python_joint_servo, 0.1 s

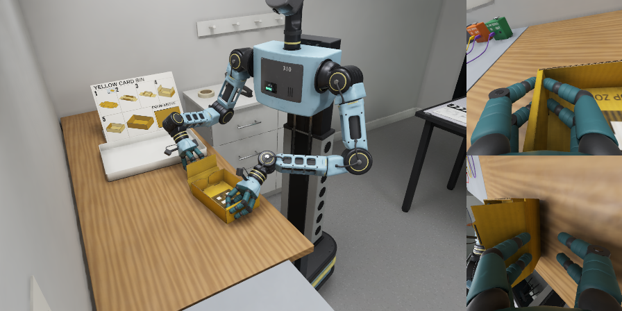R joints 5 22 -3 104 66 -91 112, 436 -152 51, 8 70 -71, -8 -71 -70, 39, tips 19 -28 131, 19 28 131, -19 28 131, -19 -28 131. L joints 9 28 -52 109 -36 -63 149, 511 116 35, 90 6 -44, -4 -97 -23, 4, tips 18 5 127, 19 -15 130, -19 -9 129, -19 10 128. Torso joints 730. Base. Camera 1099 746 753, -60 -62 -50, -70 71 -4
right.servo_j([0.087, 0.390, -0.058, 1.809, 1.159, -1.594, 1.956])
right.gripper.move(0.039)
right.move_thumb(0.019, -0.028, 0.131)
right.move_index(0.019, 0.028, 0.131)
right.move_middle(-0.019, 0.028, 0.131)
right.move_ring(-0.019, -0.028, 0.131)
left.servo_j([0.155, 0.481, -0.914, 1.895, -0.625, -1.094, 2.599])
left.gripper.move(0.004)
left.move_thumb(0.018, 0.005, 0.127)
left.move_index(0.019, -0.015, 0.130)
left.move_middle(-0.019, -0.009, 0.129)
left.move_ring(-0.019, 0.010, 0.128)
torso.move(0.730)
base.move(0.000, 0.000, 0.000)

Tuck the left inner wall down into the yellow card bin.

right.servo_j([0.089, 0.352, -0.109, 1.913, 1.067, -1.556, 2.066])
right.gripper.move(0.040)
right.move_ring(-0.019, -0.027, 0.131)
left.servo_j([0.151, 0.472, -0.924, 1.873, -0.674, -1.087, 2.626])
left.gripper.move(0.000)
left.move_thumb(0.018, -0.002, 0.123)
left.move_index(0.020, 0.017, 0.111)
left.move_middle(-0.019, 0.011, 0.118)
left.move_ring(-0.019, -0.017, 0.111)
